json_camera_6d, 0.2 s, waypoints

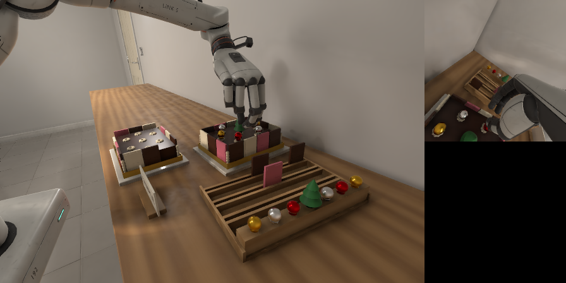R 94 -62 589, 5 92 39, 43 33 -84, 19, tips 21 46 177, 34 87 178, 9 86 178, -14 57 94, -30 56 85. Camera 1121, -6 -91 -41
{"arm": {"position": [0.094, -0.062, 0.589], "rotation": [0.902, -0.214, 0.375, 0.428, 0.334, -0.840], "gripper": 0.019, "thumb": [0.021, 0.046, 0.177], "index": [0.034, 0.087, 0.178], "middle": [0.009, 0.086, 0.178], "ring": [-0.014, 0.057, 0.094], "little": [-0.030, 0.056, 0.085]}}

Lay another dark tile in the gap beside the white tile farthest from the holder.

{"arm": {"position": [0.143, -0.052, 0.568], "rotation": [0.906, -0.224, 0.360, 0.419, 0.339, -0.842], "gripper": 0.019, "thumb": [0.021, 0.047, 0.177], "index": [0.034, 0.087, 0.178], "middle": [0.009, 0.086, 0.178], "ring": [-0.014, 0.057, 0.094], "little": [-0.030, 0.055, 0.084]}}
